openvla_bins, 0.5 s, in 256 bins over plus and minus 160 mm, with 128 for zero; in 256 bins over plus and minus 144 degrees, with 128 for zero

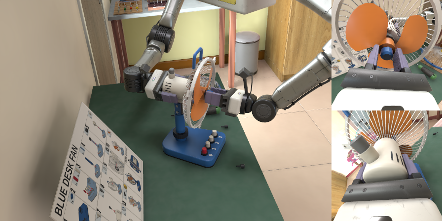R 42 -71 1136, 90 23 -37, -40 78 -48, 69. L 147 -48 1085, -90 -24 37, 43 -31 85, 37. Base. Camera 812, -9 -83 -55

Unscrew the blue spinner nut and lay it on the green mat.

128 128 128 128 128 128 161 128 128 128 111 123 135 0 128 128 128
